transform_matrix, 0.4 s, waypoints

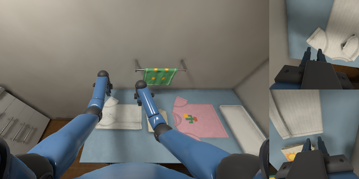R 561 -43 110, -1 0 -100, 100 0 -1, 26. L 657 228 111, 0 0 -100, -100 0 0, 25. Base. Head 0 52. Camera 106 0 866, 62 0 -78, 0 -100 0
right matrix: 0.005 1.000 -0.006 0.561 1.000 -0.005 -0.004 -0.043 -0.004 -0.006 -1.000 0.110; gripper: 0.026
left matrix: -0.005 -1.000 -0.003 0.657 -1.000 0.005 0.000 0.228 0.000 0.003 -1.000 0.111; gripper: 0.025
base: 0.000 0.000 0.000
head: 0.001 0.901

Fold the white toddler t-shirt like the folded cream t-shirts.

right matrix: 0.005 1.000 -0.002 0.586 1.000 -0.005 0.001 -0.045 0.001 -0.002 -1.000 0.111
left matrix: -0.013 -1.000 -0.008 0.668 -1.000 0.013 0.000 0.228 0.000 0.008 -1.000 0.112
head: 0.001 0.904
